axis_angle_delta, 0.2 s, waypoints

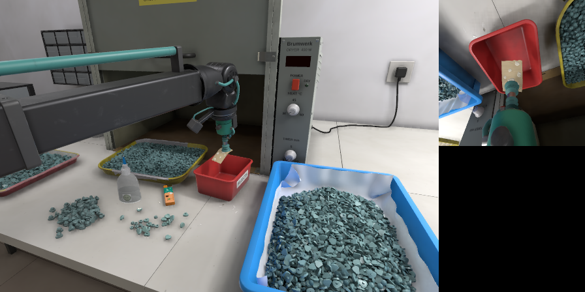R 1094 -79 107, 14 1 -99, 0 100 1, 0. Camera 558 -407 373, 78 51 -37, 54 -84 -1

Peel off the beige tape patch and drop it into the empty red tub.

position: 0.0 0.0 -1.2; rotation: -0.99 -0.05 -0.11 0.1
